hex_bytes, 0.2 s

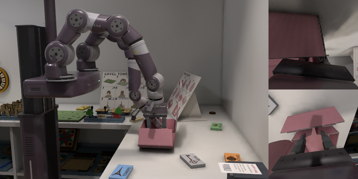R 94 365 1235, 5 98 17, -99 2 17, 54. L 138 416 1467, 62 78 1, 19 -17 97, 26. Base. Camera 1208, 0 15 99, 100 2 0

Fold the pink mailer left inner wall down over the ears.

80F8028238008008006BD7F98007FC7BC79B7EEB8F800800800
